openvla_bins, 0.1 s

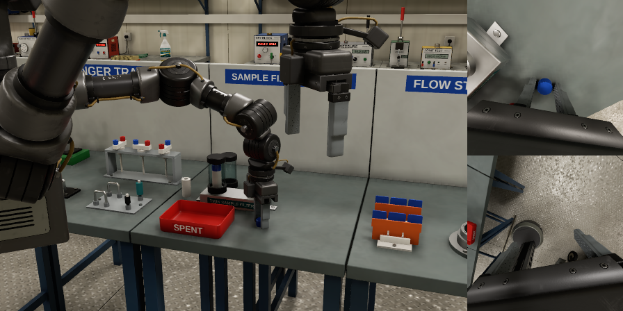R 110 -28 702, 1 95 31, 36 28 -89, 110. L 74 173 1334, 1 95 31, 31 29 -91, 36. Base. Camera 591, -2 -95 -31

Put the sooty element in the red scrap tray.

128 128 128 128 128 128 255 128 123 127 128 128 128 108 128 128 128
